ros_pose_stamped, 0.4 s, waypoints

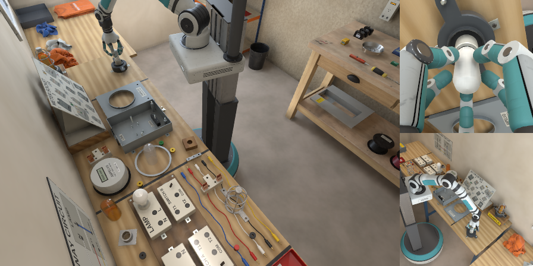R 451 -477 1003, -1 0 -100, -43 90 1, 39, tips 0 -27 147, 26 -8 146, 16 22 146, -16 23 147, -26 -8 147. Base. Camera 414 1011 1889, -22 -58 -78, -94 35 0
pose: {position: {x: 0.4510, y: -0.4768, z: 1.0034}, orientation: {x: 0.219, y: -0.976, z: -0.002, w: 0.003}}
gripper: {position: 0.0391}
thumb: {thumb_x: 0.0000, thumb_y: -0.0274, thumb_z: 0.1468}
index: {index_x: 0.0257, index_y: -0.0084, index_z: 0.1463}
middle: {middle_x: 0.0160, middle_y: 0.0220, middle_z: 0.1461}
ring: {ring_x: -0.0164, ring_y: 0.0227, ring_z: 0.1467}
little: {little_x: -0.0258, little_y: -0.0081, little_z: 0.1467}
base: {forward: 0.0000, left: 0.0000, turn_left: 0.000}

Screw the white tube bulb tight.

pose: {position: {x: 0.4514, y: -0.4766, z: 1.0040}, orientation: {x: 0.233, y: -0.972, z: 0.000, w: -0.001}}
gripper: {position: 0.0354}
thumb: {thumb_x: 0.0000, thumb_y: -0.0239, thumb_z: 0.1468}
index: {index_x: 0.0237, index_y: -0.0080, index_z: 0.1468}
middle: {middle_x: 0.0150, middle_y: 0.0204, middle_z: 0.1466}
ring: {ring_x: -0.0144, ring_y: 0.0202, ring_z: 0.1467}
little: {little_x: -0.0228, little_y: -0.0076, little_z: 0.1467}
base: {forward: 0.0001, left: -0.0001, turn_left: 0.000}
